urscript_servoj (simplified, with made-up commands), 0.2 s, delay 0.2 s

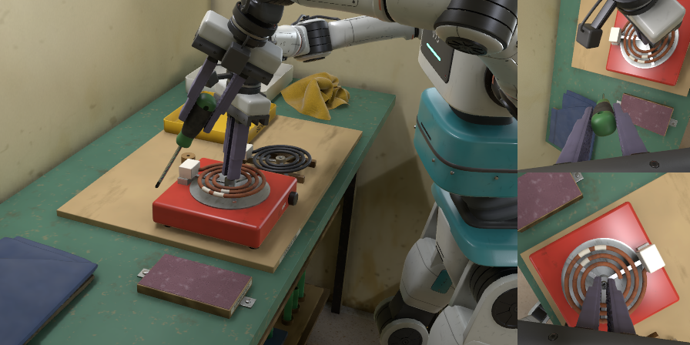R joints 75 2 -68 73 -115 100 35, 516 41 110, 11 6 -99, 50 -86 0, 10. L joints 134 41 -124 97 108 -60 137, 572 193 284, 44 -15 -88, -89 1 -45, 33. Torso joints 381. Base. Camera 510 1202 714, -4 -89 -46, -100 2 4
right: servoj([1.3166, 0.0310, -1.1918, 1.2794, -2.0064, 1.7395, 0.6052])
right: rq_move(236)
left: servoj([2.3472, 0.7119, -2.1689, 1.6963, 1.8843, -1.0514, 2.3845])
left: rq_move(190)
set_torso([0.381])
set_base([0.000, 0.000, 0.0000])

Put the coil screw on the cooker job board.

right: servoj([1.3216, 0.0333, -1.1885, 1.2853, -2.0033, 1.7435, 0.6087])
right: rq_move(255)
left: servoj([2.3477, 0.7119, -2.1693, 1.6965, 1.8844, -1.0515, 2.3854])
left: rq_move(255)
set_base([0.000, 0.000, 0.0002])
